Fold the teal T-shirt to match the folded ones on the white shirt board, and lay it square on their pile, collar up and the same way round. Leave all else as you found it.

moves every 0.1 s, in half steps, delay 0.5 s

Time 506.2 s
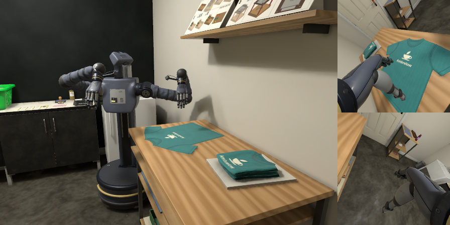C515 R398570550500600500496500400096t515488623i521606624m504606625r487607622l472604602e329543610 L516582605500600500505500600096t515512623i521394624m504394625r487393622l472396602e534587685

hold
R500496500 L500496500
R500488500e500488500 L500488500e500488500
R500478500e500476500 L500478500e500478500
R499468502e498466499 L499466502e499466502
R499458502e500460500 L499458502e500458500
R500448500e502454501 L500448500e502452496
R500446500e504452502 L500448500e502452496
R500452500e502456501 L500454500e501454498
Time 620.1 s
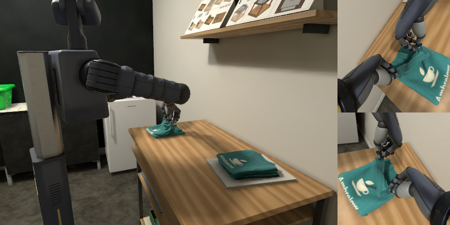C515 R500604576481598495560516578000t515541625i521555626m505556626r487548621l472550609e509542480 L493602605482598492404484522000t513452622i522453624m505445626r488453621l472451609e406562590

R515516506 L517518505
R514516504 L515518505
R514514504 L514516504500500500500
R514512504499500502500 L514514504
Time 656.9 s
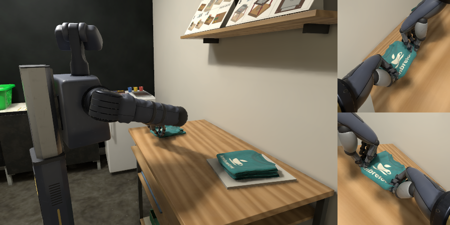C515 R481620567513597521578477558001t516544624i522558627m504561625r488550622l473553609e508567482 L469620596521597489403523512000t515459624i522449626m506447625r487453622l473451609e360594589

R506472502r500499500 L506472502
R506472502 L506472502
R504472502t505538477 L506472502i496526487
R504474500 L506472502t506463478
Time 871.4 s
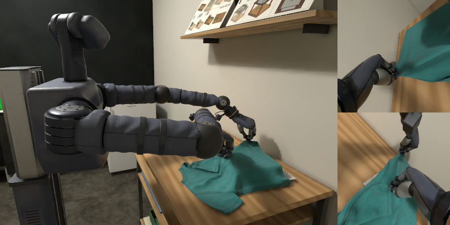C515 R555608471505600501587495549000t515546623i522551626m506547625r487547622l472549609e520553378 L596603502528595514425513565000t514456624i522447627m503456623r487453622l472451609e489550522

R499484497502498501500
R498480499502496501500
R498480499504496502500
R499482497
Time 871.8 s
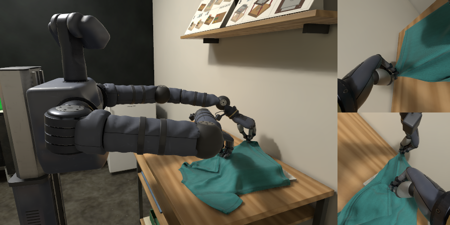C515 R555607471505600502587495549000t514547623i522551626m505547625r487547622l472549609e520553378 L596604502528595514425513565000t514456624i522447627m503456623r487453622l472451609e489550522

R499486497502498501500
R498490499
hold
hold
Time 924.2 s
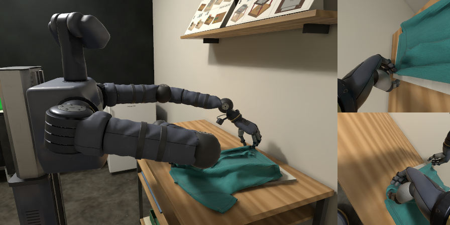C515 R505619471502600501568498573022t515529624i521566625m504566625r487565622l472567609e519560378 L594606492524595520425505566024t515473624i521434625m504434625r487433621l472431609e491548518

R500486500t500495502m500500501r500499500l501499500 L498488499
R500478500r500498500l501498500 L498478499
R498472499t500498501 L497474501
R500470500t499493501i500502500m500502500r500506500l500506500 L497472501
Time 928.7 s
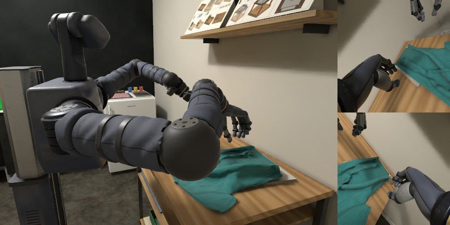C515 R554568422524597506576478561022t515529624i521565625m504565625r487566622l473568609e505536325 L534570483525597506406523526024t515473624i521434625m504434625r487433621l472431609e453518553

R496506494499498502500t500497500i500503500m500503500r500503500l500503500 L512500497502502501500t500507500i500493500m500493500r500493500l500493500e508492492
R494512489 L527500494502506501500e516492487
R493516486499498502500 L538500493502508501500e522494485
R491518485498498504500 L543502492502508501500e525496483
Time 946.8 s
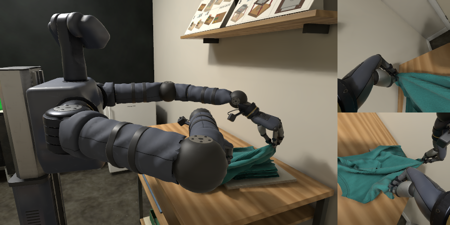C515 R541599427503600497573500568000t515542625i522553626m505549626r487547622l473549609e509546331 L601586445538592507434521572000t515462625i522449626m505450626r487453622l472451609e497543496

R503514484e490502487 L503512484496502498500
R500510489e494498493 L503506493
Re498494495 L501502498
Le503496499
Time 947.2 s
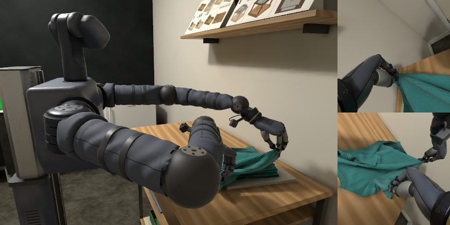C515 R542604420501600500573499568000t515542625i522553626m505549626r487547622l473549609e505549325 L602590438541591503436526572000t515462625i522449626m505450626r487453622l472451609e498546492

hold
hold
hold
hold
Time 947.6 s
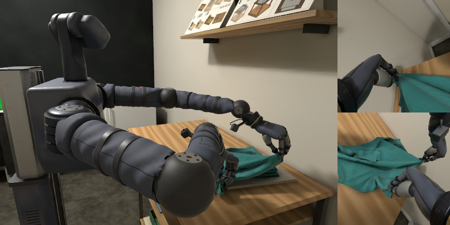C515 R542606418501600500573499568000t515542625i522553626m505549626r487547622l473549609e504548323 L603592436541591501437528572000t515462625i522449626m505450626r487453622l472451609e498548490

R500488504 L498496504
R501478507 L498492510502498501500
R500472511 L498490514506498502500
R499474513 L497492516505498504500
R497478516 L497492518505498504500
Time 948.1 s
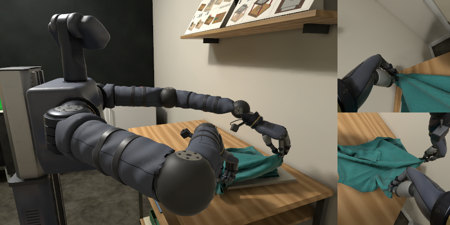C515 R542606418501600500573499568000t515542625i522553626m505549626r487547622l473549609e504548323 L602592436541591501437528572000t515462625i522449626m505450626r487453622l472451609e498548490

R498482519498500499500 L496492520505498504500
R497484527496500498500 L496494524506498502500
R495484533494500498500 L495496526505498504500
R493488536494500499500 L494496528505498504500
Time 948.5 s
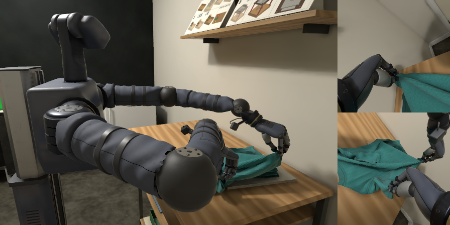C515 R542602420501600500573499568000t515542625i522553626m505549626r487547622l473549609e505546325 L602590438540592503436526572000t515462625i522449626m505450626r487453622l472451609e498546491

R492490538494500499500 L495496531507496505500
R491494540494500498500 L495498531507496505500
R493496541494502498500 L494500528504498506500
R492502538494502498500 L494506528504498506500
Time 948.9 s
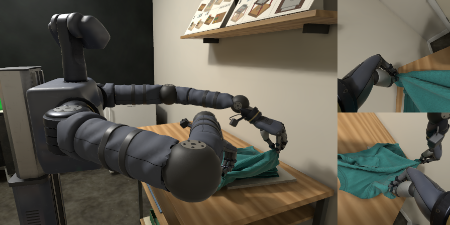C515 R541598424502600498573500568000t515542625i522553626m505549626r487547622l473549609e508545330 L601589443538592507434521572000t515462625i522449626m505450626r487453622l472451609e498544494

R492508538494500499500 L494510528504496506500
R492512538494500499500 L494514528506496507500
R493514536494500498500 L495516526504496506500
R493516532494500498500e513500540 L496518524505496504500
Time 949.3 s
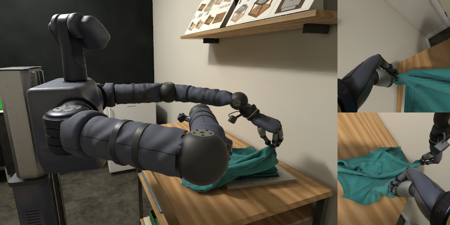C515 R540596433503600494573502568000t515542625i522553626m505549626r487547622l473549609e513543339 L600589450534593512432516571000t515462625i522449626m505450626r487453622l472451609e497542497

R493518527e510498537 L496518520503496503500
R493518525496500498500 L497518518503498503500
R494520524496500498500 L495522517503498503500
R496522520 L496522514
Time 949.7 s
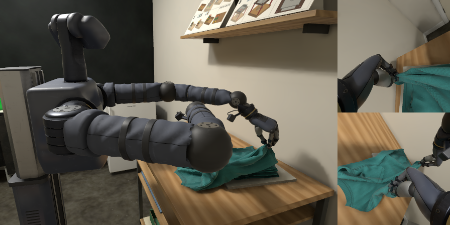C515 R538598441504599489574504568000t515542625i522553626m505549626r487547622l473549609e517544349 L599591456529594516429510570000t515462625i522449626m505450626r487453622l472451609e497543499

R495522517498500499500 L497522512502498501500
R496518514496500498500 L498518510502498501500
R495516511 L499516508502498501500e499498502
R497510507 L498510506
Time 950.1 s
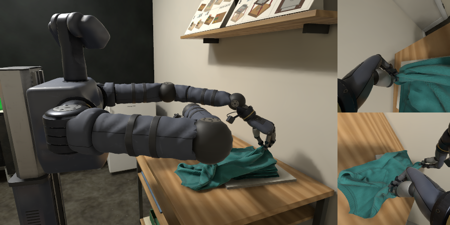C515 R537602447505599486574506567000t515542625i522553626m505549626r487547622l473549609e519544356 L598596461526595519427507569000t515462625i522449626m505450626r487453622l472451609e497544501

hold
hold
hold
hold
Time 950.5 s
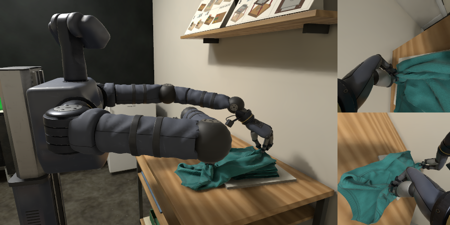C515 R536606450506599484574507567000t515542625i522553626m505549626r487547622l473549609e520547361 L597600463525595520427505568000t515462625i522449626m505450626r487453622l472451609e496545502

hold
R498502504 L500502504
R497506507 L500506511
R497508512 L499508517
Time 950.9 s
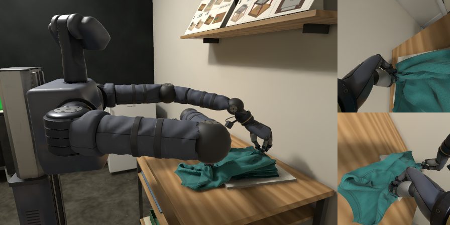C515 R536607450506599484574507567000t515542625i522553626m505549626r487547622l473549609e520547361 L597600463525595520426505567000t515462625i522449626m505450626r487453622l472451609e496545502

R497508516 L498510521500498500500
R497508516 L498510521
R496510514 L498510519498498499500
R497508512 L499508517
R498506510 L499506513
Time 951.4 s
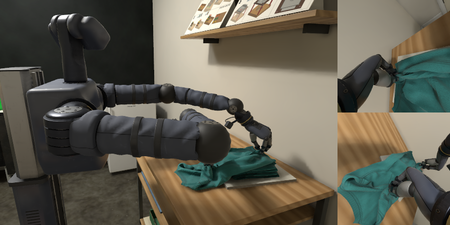C515 R536608452506599484574507567000t515542625i522553626m505549626r487547622l473549609e520548362 L597601465525595520426505567000t515462625i522449626m505450626r487453622l472451609e496546503

R498504506
L499500502
hold
hold
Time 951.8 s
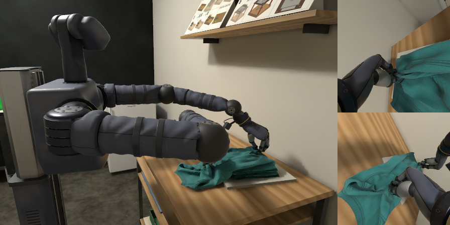C515 R535610455506599484574507567000t515542625i522553626m505549626r487547622l473549609e520549366 L597604469525595520425506566000t515462625i522449626m505450626r487453622l472451609e495547506

R499508502t505538479i497477489m500490494r500501500l499502500 L501504498t505462480i497521490m500512493r500499500l500498500
R500514500t502518491i498492496m500501497r500508500l498508501 L502506496t503480491i498507496m499501497r500491501l499493500
R500512500t500494498i499507498m501512500r500516500l498516501 L500504496t501502498i499490499m499488500r499485500l499482501
Rt500485500i500513500m501516502r500516500l500516500 Lt501511500i500486500m500485499r500484500l500481500
Rt500482500i500514499m501516501l501510499 Lt501514500i500485499m500485499r501490499l501489500
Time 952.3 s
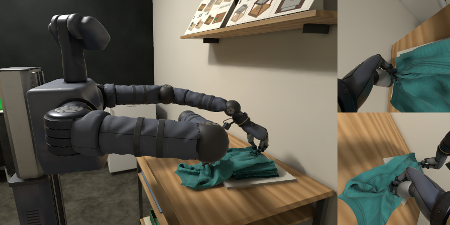C515 R535610456506599484574507567000t515542625i522553626m505549626r487547622l473549609e520550366 L597604470525595520425506566000t515462625i522449626m505450626r487453622l472451609e495547507

Rt500487501i500509500r500506500l501506499 L500500500t500511501i500490500m500492499r501494500l501495499
Rt500496500i500502499m501503499l501503499 Lt500504500i500497500m500498500
Ri500499500 Lr500498500
Lt500499500
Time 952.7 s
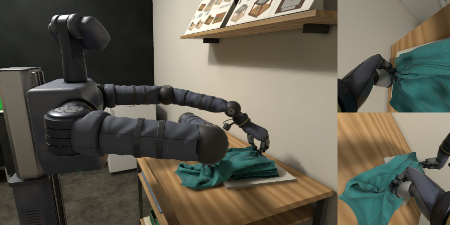C515 R535612456506599484574507567000t515541623i521556625m504556625r487558622l471560610e520551367 L597605470525595520425506566002t515461623i521445625m504444626r487442622l471439610e495547506

Li500501500
hold
hold
R500488500e501484498 L498490499
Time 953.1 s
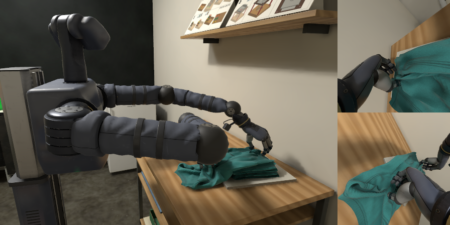C515 R535612456506599484574507567026t515526624i521567625m504567625r487567622l472568609e520551367 L597605470525595520425506566025t515474624i521433625m504433625r488434622l472431609e495548506

R501478498502500501500 L498482499
R499468497 L498474499
R499464497502500501500 L498470499
R501460498502500501500 L500466500
R501462498504500502500 L499468502
R501468498 L497474501
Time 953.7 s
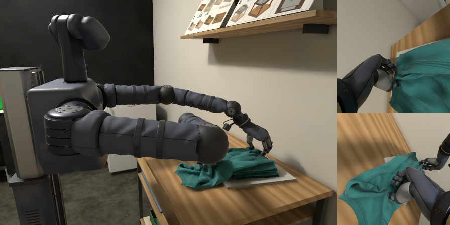C515 R535611456506599484574507567025t515527624i521567625m504567625r487567622l473569609e520549366 L597604469525595520425506566024t515473624i521434625m504434625r488433621l472431609e495546507

R501472498 L498478499
R500484500 L500486500
hold
L500500500
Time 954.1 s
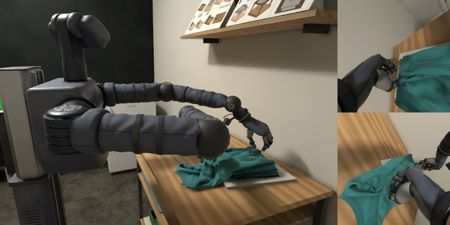C515 R535602455505599486574506568025t515527624i521567625m504567625r487567622l473569609e520545364 L596597469525595520425506566024t515473624i521434625m504434625r488433621l472431609e495543507

hold
hold
hold
hold
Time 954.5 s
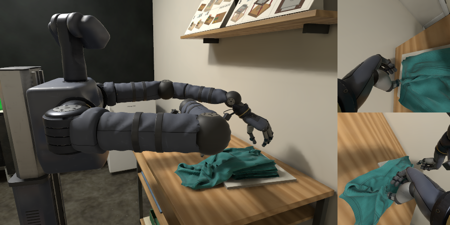C515 R535598455505599487573506568025t515527624i521567625m504567625r487567622l473569609e520544364 L596593470525595520425506566024t515473624i521434625m504434625r488433621l472431609e495541508

R499496493503500499500 L488492508498498499500
R500492485 L474482515498496499500
R500488480503500499500 L465474520496494498500
R499486478503500499500 L461472520496492500500
R500484476503500499500 L457472525493492501500
R502484475503500499500 L452470525493492501500e468462554
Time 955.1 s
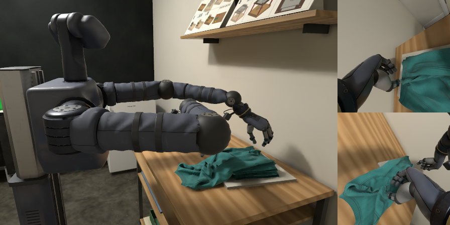C515 R535598455505599487573505568025t515527624i521567625m504567625r487567622l473569609e520544363 L595593470525595519425506566024t515473624i521434625m504434625r488433621l472431609e494541510

R501484472503500499500 L448470525494492499500e464462554
R499482471503500497500 L443470521494490499500
R500480470505500498500 L437476519493490501500
R500480470e489488460 L435480515493490501500
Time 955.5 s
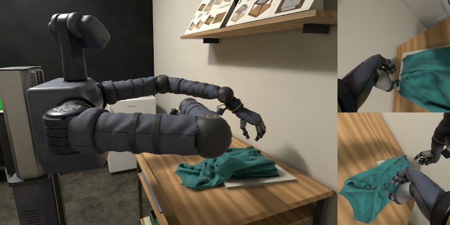C515 R535595449506599489573503568025t515527624i521567625m504567625r487567622l473569609e519543357 L586587475525595517421509561024t515473624i521434625m504434625r488433621l472431609e489535521

R500480470503500499500e488488462 L432486510493490501500
R497480471503500497500e487492464 L430488507493490501500
R497480471505500498500e484492461 L426492505492488503500
R499478471505500498500 L427492503492488503500
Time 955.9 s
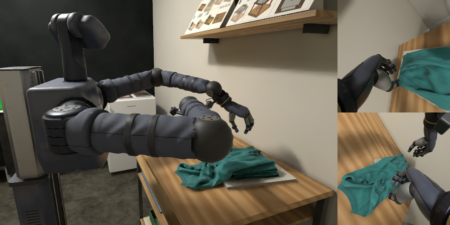C515 R535591443507599493574500568025t515527624i521567625m504567625r487567622l473569609e517542350 L573581479524596514417513555024t515473624i521434625m504434625r488433621l472431609e480528533

R499480471503500497500 L426496500494490504500e460494533
R499478473503500497500 L428492501494490504500e461488529
R498480475504498495500 L428496499494490504500
R497482477504498495500 L431498498494490504500
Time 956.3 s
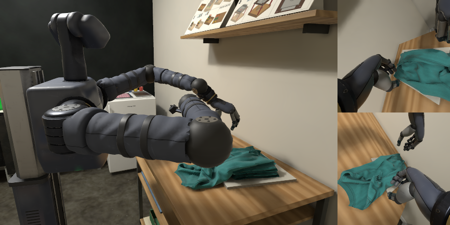C515 R535587438509600495573497568025t515527624i521567625m504567625r487567622l473569609e514539342 L560579481523597511413515548024t515473624i521434625m504434625r488433621l472431609e471525543

R498482480504500495500 L434498497494492504500
R497482481504500495500 L438496497497492503500
R498484484504500495500 L443498495497492503500
R497486486503500497500 L448500495497492503500e477494512
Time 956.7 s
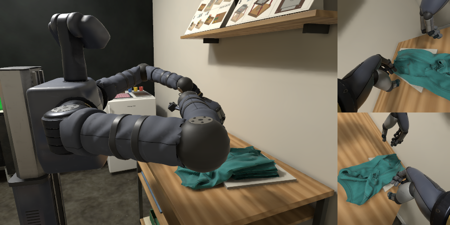C515 R535583432511599498573493568025t515527624i521567625m504567625r487567622l473569609e511538335 L544578481520598508410516540024t515473624i521434625m504434625r488433621l472431609e462524549

R497488488503500497500 L455500494497494503500
R498490488503500497500 L461500494497496501500
L476500496
L492500499
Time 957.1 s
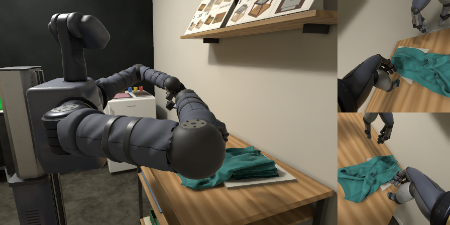C515 R535579428515599502572488568025t515527624i521567625m504567625r487567622l473569609e508538329 L531577480518598506407515534024t515473624i521434625m504434625r488433621l472431609e455525554

L500500500499500502500
L502500501
R500498500
R499498497t500499500i500501500m500501500r500502500l500502500 L501500498t500496500i500504500m500504500r500504500l500504500
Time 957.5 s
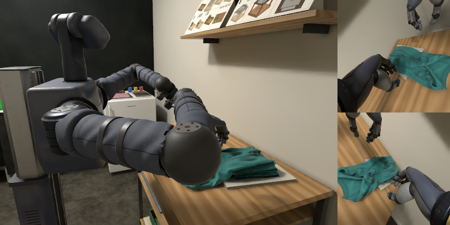C515 R534577426517598504572485568025t515527624i521567625m504567625r487567622l473569609e506538326 L522577479518598504406516530024t515473624i521434625m504434625r488433621l472431609e452524555

R502500486 L505502483497500501500i500505500m500505500r500505500l500505500
R505502474 L511506465495502502500t500496500i500505500l500505500
R507504464 L514508452494504504500t500497499i500502499m500501499
R509504458499500502500 L517510446492506503500t501486496i500507498m500504499r500501500
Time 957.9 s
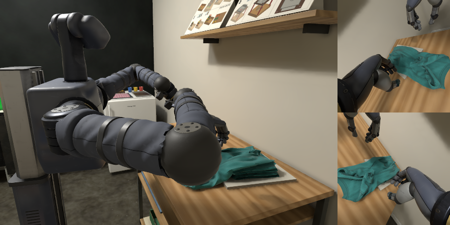C515 R534577426517599504572485568025t515527624i521567625m504567625r487567622l473569609e506538326 L522577479517598504406515530024t515473624i521434625m504434625r488433621l472431609e452524555

R508504456 L518514444490506502500t500497500i500502500m500501500e543500471
R509504454499500502500 L518518444489506504500t501489496i500506498m500504499
R507506453 L519520441489506504500t499507502i500497501m500499501
R509506454501500503500 L519524441489506504500t499506502
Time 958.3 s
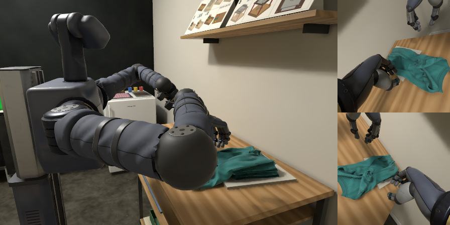C515 R535578422517599504572485568027t515526624i521568625m504568625r487569622l472570609e503538322 L524578473515599501406514531014t516468624i521439625m504438625r488438621l472436609e458524552

R508506457500500504500 L520526443488506503500
R506506461 L519528445488506503500m500499500
R504506465499500502500 L519534447490504502500e538524467
R501508468498500504500 L518538449496502500500e539518460
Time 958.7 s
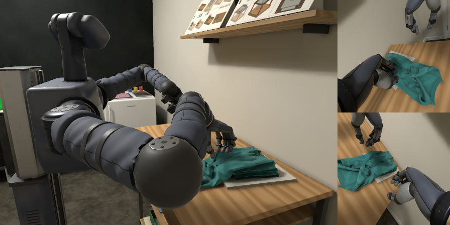C515 R537579410515599503572486568027t515526624i521568625m504568625r487569622l472571609e496540314 L529583458512599492407514535005t516462622i521442624m504441625r488438621l472436609e467525546

R502510470 L517542451e540528458
R503510473498500504500 L515546454e536534463
R502506479 L512546466e528530466
R499506487499500502500 L510546478500500500500e519532476
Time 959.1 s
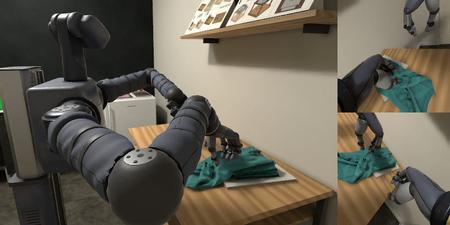C515 R538580403513599504572488568027t515526624i521568625m504568625r487569622l472571609e489541308 L532588448509598485408514537013t515467624i521440625m504439625r488438621l472436609e476531539

R499502493 L505542489e510532487
R501500498499500502500e498494499 L502538496e507528494
L499536502
L499530502
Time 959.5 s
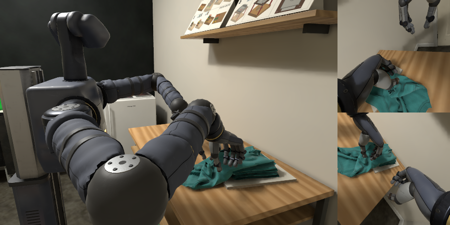C515 R539582397511599503573490568027t515526624i521568625m504568625r487569622l472571609e485542305 L536599438509598484408514537013t515467624i521440625m504439625r488438621l472436609e484536530

R498502499 L497532503
L498524504
L498514504
hold
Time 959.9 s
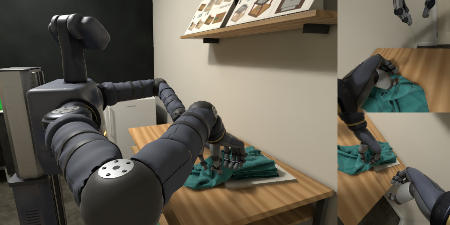C515 R539582397510599502573491568027t515526624i521568625m504568625r487569622l472571609e484541305 L536607437509598484408514537013t515467624i521440625m504439625r488439621l472436609e485542528

L500500500
hold
L500500500
L499500506
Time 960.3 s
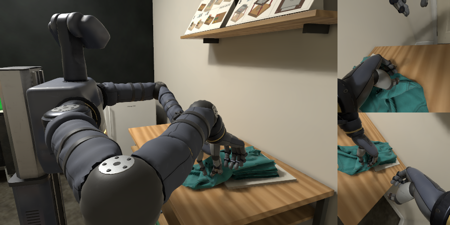C515 R539582396510599502573491568027t515526624i521568625m504568625r487569622l472571609e484541305 L536612437509598484408514537013t515467624i521440625m504439625r488439621l472436609e485547529

R499500502 L497502512
R498502504 L495502515
R498502506 L495502515
R498502506 L497502518
R499502506 L496504520
R499502508 L495504522e489492515
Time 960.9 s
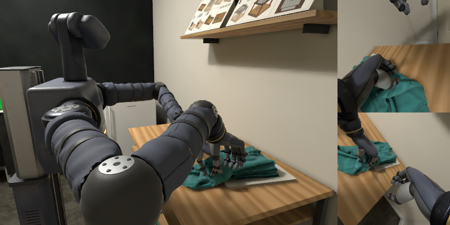C515 R539582396510599502573491568027t515526624i521568625m504568625r487569622l472571609e484541305 L536612438509598484408514537013t515467624i521440625m504439625r488439621l472436609e484547530

R498502510 L494502524e488490519
R495504511e508504506 L493500525
R497502512e508496506 L493502527
R496502514 L494502528
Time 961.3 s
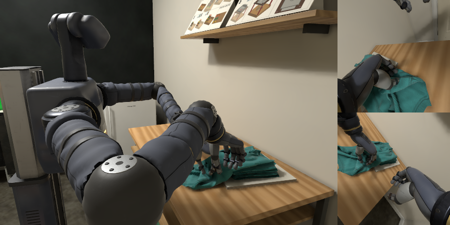C515 R538583398510599502573491568027t515526624i521568625m504568625r487569622l472571609e485541305 L535612442509598484408514537013t515467624i521440625m504439625r488439621l472436609e482547533

R493506517 L494506530
R493506521 L494502530
R491508525499500502500 L493502532
R489508526 L492502534
